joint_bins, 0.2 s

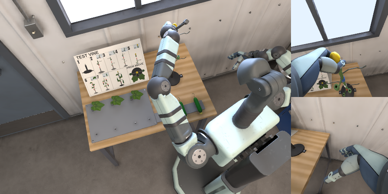R joints 137 118 52 123 62 9 -35, 392 -388 905, 20 62 -76, 82 -53 -22, 81, tips 13 -10 103, 18 89 104, 3 90 105, -11 90 102. L joints 127 3 71 64 44 -19 1, 604 -115 1175, -6 -59 -80, -100 3 5, 0, tips 23 -42 99, 15 -39 103, 6 -38 52, -8 -36 47. Torso joints 719. Base. Camera -42 439 2091, 41 -21 -89, -56 -82 -7

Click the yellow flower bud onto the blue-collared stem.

128 128 128 128 128 128 128 255 128 128 128 128 128 128 128 128 128 128 128 128 128 128 128 128 128 128 128 0 132 143 137 122 108 144 128 128 128 128 128 128 128 128 128 128
